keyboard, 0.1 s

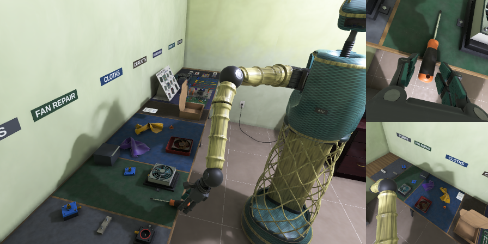R 60 829 694, -45 88 12, 24 0 97, 54. Base. Camera 858, 3 48 88, 100 -6 0

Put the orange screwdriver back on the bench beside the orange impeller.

> a5 f1 w1 k1 l6
